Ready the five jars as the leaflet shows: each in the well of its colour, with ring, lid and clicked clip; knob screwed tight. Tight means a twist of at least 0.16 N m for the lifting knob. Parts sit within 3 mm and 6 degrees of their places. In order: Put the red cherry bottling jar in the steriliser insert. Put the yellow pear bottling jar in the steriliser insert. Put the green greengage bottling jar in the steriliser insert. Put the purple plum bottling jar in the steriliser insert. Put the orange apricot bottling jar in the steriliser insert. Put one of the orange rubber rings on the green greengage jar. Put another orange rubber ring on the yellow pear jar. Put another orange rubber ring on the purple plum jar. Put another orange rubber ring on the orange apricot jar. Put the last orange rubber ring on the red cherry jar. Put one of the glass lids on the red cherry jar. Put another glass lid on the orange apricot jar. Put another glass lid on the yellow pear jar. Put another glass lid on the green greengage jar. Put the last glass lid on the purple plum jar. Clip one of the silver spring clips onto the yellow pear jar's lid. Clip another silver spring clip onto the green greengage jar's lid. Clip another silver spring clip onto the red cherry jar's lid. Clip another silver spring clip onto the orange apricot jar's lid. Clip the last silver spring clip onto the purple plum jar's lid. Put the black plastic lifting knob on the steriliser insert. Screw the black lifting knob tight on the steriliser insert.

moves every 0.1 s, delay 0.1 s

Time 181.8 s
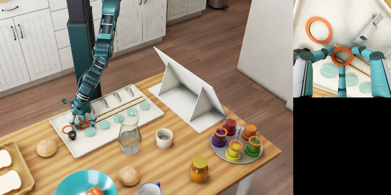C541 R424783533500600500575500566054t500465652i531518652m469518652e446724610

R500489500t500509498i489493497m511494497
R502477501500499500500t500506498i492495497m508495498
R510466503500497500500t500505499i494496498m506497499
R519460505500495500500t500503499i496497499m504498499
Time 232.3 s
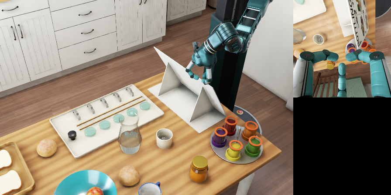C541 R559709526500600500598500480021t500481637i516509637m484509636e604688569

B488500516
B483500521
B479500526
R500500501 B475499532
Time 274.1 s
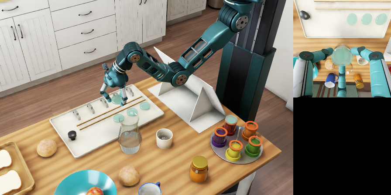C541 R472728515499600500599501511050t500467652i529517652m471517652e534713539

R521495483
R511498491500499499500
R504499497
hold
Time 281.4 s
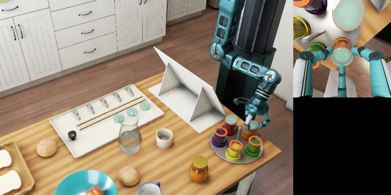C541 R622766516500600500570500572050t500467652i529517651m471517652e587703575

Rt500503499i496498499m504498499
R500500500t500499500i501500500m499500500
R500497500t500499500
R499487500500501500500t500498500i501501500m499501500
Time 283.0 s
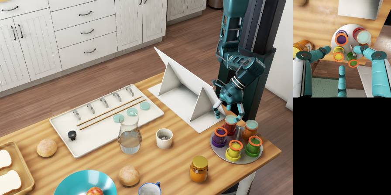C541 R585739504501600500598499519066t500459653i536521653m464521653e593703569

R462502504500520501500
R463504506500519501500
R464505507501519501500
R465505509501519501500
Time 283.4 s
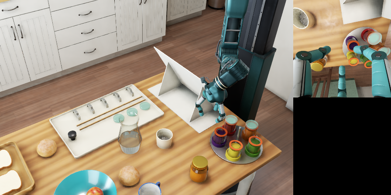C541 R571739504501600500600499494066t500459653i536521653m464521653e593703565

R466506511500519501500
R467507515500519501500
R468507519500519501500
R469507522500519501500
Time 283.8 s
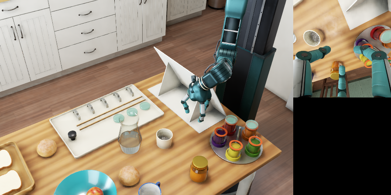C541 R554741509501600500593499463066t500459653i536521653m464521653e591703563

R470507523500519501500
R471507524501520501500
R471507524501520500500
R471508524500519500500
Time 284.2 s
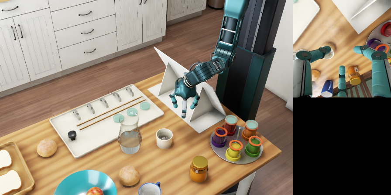C541 R541745519500600500578499438066t500459653i536521653m464521653e589703562

R472508524500519501500
R472508524501519501500
R472509524501519501500
R472509523501519500500
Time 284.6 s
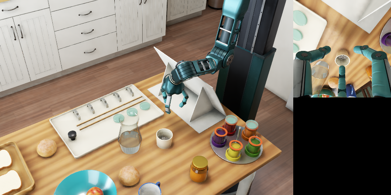C541 R528748529501600500558499418066t500459653i536521653m464521653e584702560

R473509523500519500500
R473510524500519501500
R474512525501519501500
R475515526501519500500
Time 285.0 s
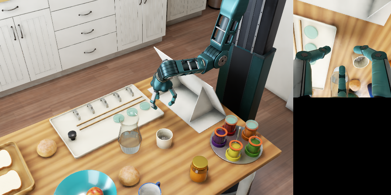C541 R516752539500600499532499405066t500459653i536521653m464521653e577701558

R477518527501519500500
R479522529500519501500
R481525532500519501500
R484528534501519500500
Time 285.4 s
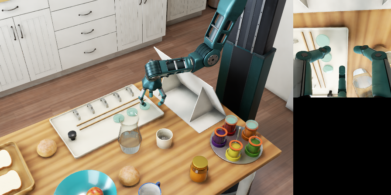C541 R506760550500600500505500400066t500459653i536521653m464521653e567699558

R487528533501517500500
R490523528500514501500
R493516520500510501500
R497508510
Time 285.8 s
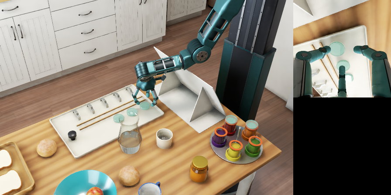C541 R500771563501600500482500402066t500459653i536521653m464521653e558695561

R500503503501502500500
hold
hold
R498509500500499500500
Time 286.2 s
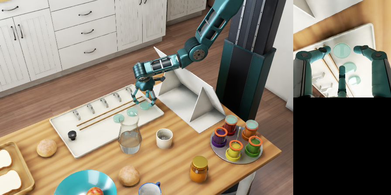C541 R499774567500600500474500403066t500459653i536521653m464521653e555694562

R497518501
R498520501
R500517500
R501510500
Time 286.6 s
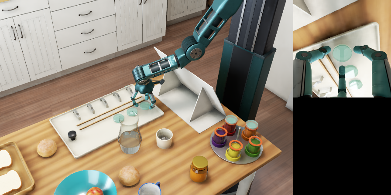C541 R498779567500600500475500403066t500459653i536521653m464521653e551692561

R500503499
hold
R500500500
Rt500504500i497498500m503498500
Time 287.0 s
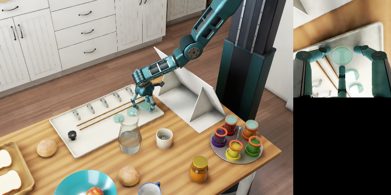C541 R498782567500600500475500403066t500459653i536521653m464521653e549691560

R500501500t500506500i495497500m505497500
R500501500t500506500
Rt500504500i495497500m505497500
Rt500507498i491495497m509495497
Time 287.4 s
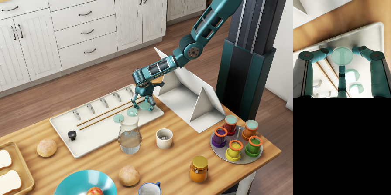C541 R498783567500600500475500403056t500464653i532518653m468518653e549691560

Rt500512496i485491495m515491495
R500498500t500510497i488493496m512493496
R500488499500499500500t500508498i490494497m510494497
R502476495500497500500t500507498i491495497m509495497
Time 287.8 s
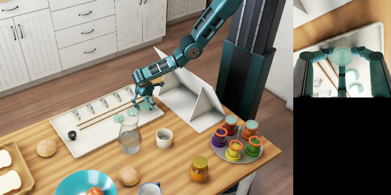C541 R498782567500600500475500403051t500467652i529517652m471517652e550691560

R507469481500492500500i492495497m508495497
R512466467500487500500i493496498m507496498
R515467460500483500500t500506498
R517469458500481500500t500507498
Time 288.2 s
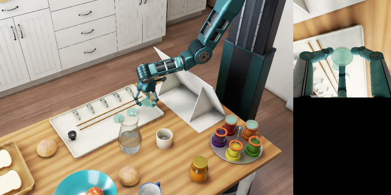C541 R502768557500600500489500401051t500466652i529517652m471517652e560696559

R520472460500480500500m508495497
R522474463499480499500i492495497
R525478466499480499500
R527483469500481499500
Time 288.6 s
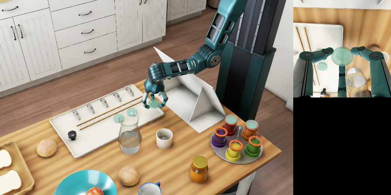C541 R509758543500600500514500401051t500466652i529517652m471517652e570699557

R529488472500481500500t500508498i491495497m509494497
R529493474499481500500i490494497m510494497
R530498476499481499500t500509498
R531500477500481499500
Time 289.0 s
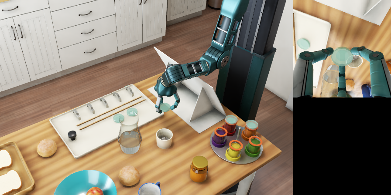C541 R523752530500600500545500411051t500467652i529517652m471517652e579701557

R531502477500480500500i491494497
R531502477499480500500t500507498i492495498m509494498
R531503477499481499500i493495498m508495498
R531503477500481499500t500506498i493496498m507495498
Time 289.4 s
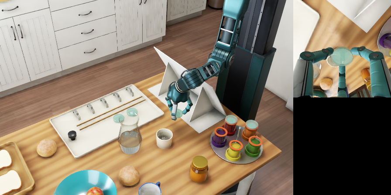C541 R537753520500600500569500427051t500467653i529517652m471517652e587703560

R531503478500481500500t500505498i494496498m506496498
R531503478499481500500i495497498m505496498
R531503479499481499500i495497499m506496498
R532503479500481499500t500507498i492495498m508494497
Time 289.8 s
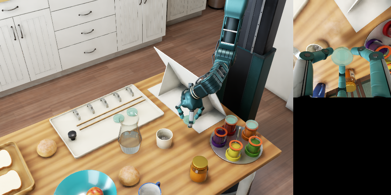C541 R550754511499600500586501449051t500466652i530517652m470517652e590703562

R532503480500481499500t500509498i490494497m511493496
R532503480499481499500t500509497i489493496m511493496
R533503481499481499500m511493496
R534504482500481500500t500508498i490494497m510493497
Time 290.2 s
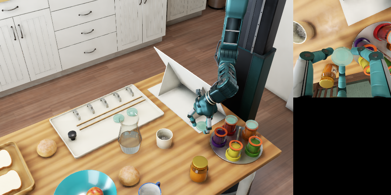C541 R564756502500600500597500475050t500467652i529517652m471517652e592703563

R535504482500481500500
R536504482499480499500
R536504482499480499500
R536504482500481499500i491495498m509494497
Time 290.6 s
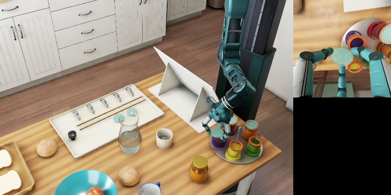C541 R580758495499600500600501504051t500467652i529517652m471517652e593703562

R536503482500482499500t500507498i492495498m509494497
R534503484500483499500i492495498m508494497
R527503487499486499500i493495497m507494497
R519502491499490500500t500506498i493496498m507495498
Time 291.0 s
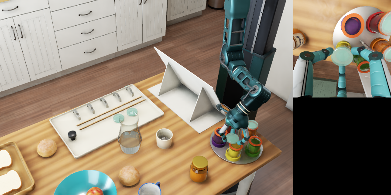C541 R595759488500600500595500530051t500467652i529517652m471517652e596703558

R510501495500494500500m507495498
Rt500507498m508494498
R499500500500500499500i492495497m509494497
Rt500508498i491494497m509493497
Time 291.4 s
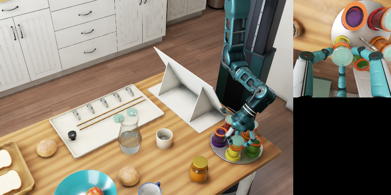C541 R598760486500600500593500537051t500467652i529517652m470517652e597702556

R500501500i491495497m509493497
R500507500m509493497
R499514500i492495497m509493497
R498516501t500507498m508493497
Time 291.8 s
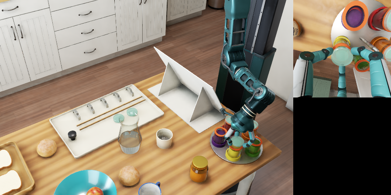C541 R598762486500600500593500537051t500467652i529517652m471517652e597702556

R499513500m508494497
R500507500i493495498m508494497
Ri492495498m508493497
R500502501t500508498i491494497m509493497
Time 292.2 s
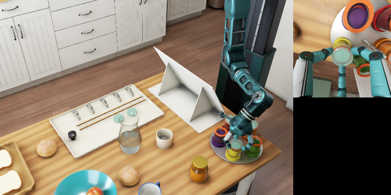C541 R598766486500600500593500537051t500467652i529517652m471517652e597702556

Rt500509498i490494497m510492497
Rt500507498i493495498m508494498
Rt500502499i497498499m503498499
R500501501t500499500i501500500m499500500
R500500501t500499500i501501500m499501500
R500498501t500498500i502501500m498501500
R498488501t500498500i502501500m498501500
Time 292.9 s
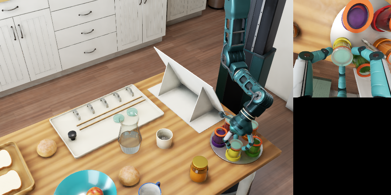C541 R598766486500600500593500537054t500465652i530518652m469518652e597702556

R494479503500501500500t500494500i504503500m496502500
R479480510500504500500t500495500m496502500
R463487517500506500500i503502500
R453493521500507500500
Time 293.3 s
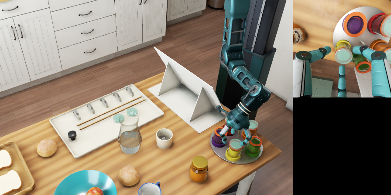C541 R592759489500600500594500533063t500459652i534520652m465520652e596703559

R451496522500508500500
R451498523500508501500
R452498523500508501500
R452498524500508501500
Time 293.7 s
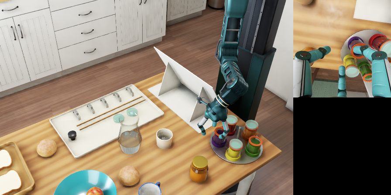C541 R571757498501600500597499523065t500459652i535520652m464521652e593703567

R453498525500508501500
R453499526500507501500
R453499527501507501500
R454499529501508501500
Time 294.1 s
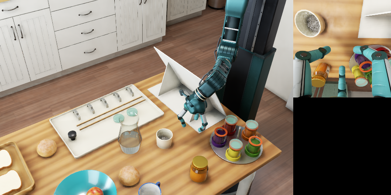C541 R550756508501600499599499512065t500459652i535520652m464521652e594703571

R455498529500508501500
R455498528500507501500
R454499528501507501500
R453499528501508501500
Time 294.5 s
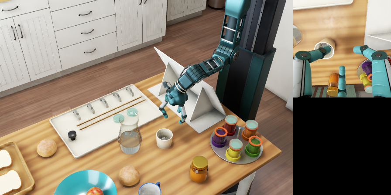C541 R531755520501600500600499501065t500459652i535520652m464521652e594703569

R454499529500508501500
R454500528500507501500
R454500528501507501500
R454502529501508501500
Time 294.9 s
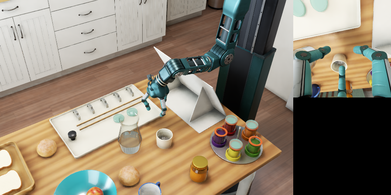C541 R511755532501600499599499489065t500459652i535520652m464521652e586703565

R455506529500508501500
R458514528500507501500
R462522527501507501500
R468530526501506501500
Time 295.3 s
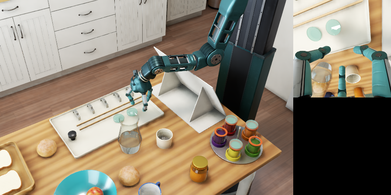C541 R493760544501600499598499478065t500459652i535520652m464521652e574701562

R475533525500505501500
R484529520500503501500
R491522514500502501500
R496512507
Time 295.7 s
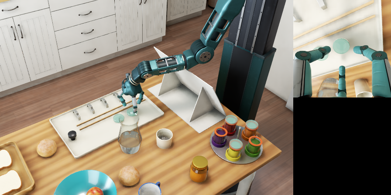C541 R483772554501600500596499472065t500459652i535520652m464521652e563697562

hold
hold
hold
R500509500
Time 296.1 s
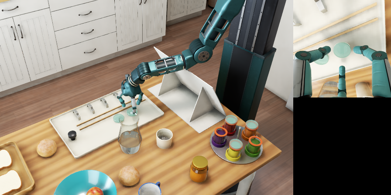C541 R482774555500600500596500472065t500459652i535520652m464521652e561697563

R500518500
R500521500
R500517499
R500510500
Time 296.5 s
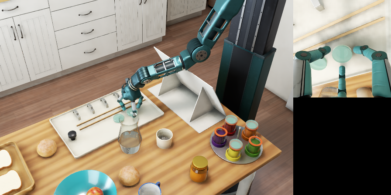C541 R482781555500600500596499472065t500459652i535520652m464521652e558696562

R500503500
hold
hold
R500501500t500504500i496498500m504498500
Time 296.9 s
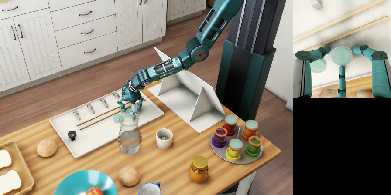C541 R482782555500600500596500472065t500459652i535520652m464521652e557695562

hold
Rt500505500m504498500
Rt500504500i496498500m504498500
hold
